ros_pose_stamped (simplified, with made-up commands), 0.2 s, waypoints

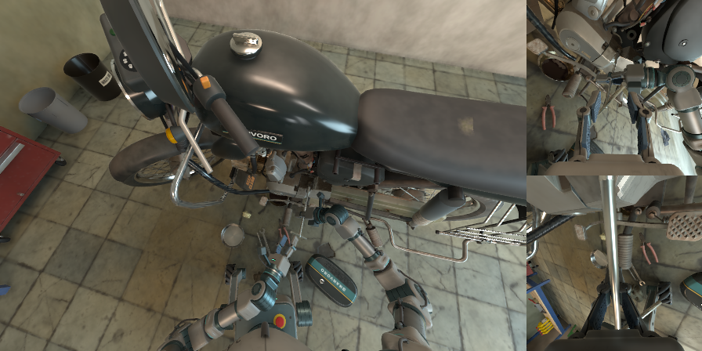R 507 -177 369, 15 49 -86, -26 -82 -51, 0. L 397 -108 479, 77 -51 -38, -9 -68 73, 44. Base. Camera 388 -4 1232, 36 -1 -93, -4 -100 0
right_pose: {position: {x: 0.5073, y: -0.1771, z: 0.3692}, orientation: {x: -0.953, y: 0.146, z: -0.040, w: 0.261}}
right_gripper: {position: 0.0000}
left_pose: {position: {x: 0.3965, y: -0.1082, z: 0.4790}, orientation: {x: 0.821, y: 0.131, z: 0.407, w: 0.378}}
left_gripper: {position: 0.0441}
base: {forward: 0.0000, left: 0.0000, turn_left: 0.000}

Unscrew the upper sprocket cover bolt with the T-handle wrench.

right_pose: {position: {x: 0.5080, y: -0.1775, z: 0.3702}, orientation: {x: -0.954, y: 0.145, z: -0.042, w: 0.260}}
left_pose: {position: {x: 0.3985, y: -0.0997, z: 0.4895}, orientation: {x: 0.824, y: 0.065, z: 0.437, w: 0.356}}
base: {forward: -0.0006, left: 0.0001, turn_left: 0.000}
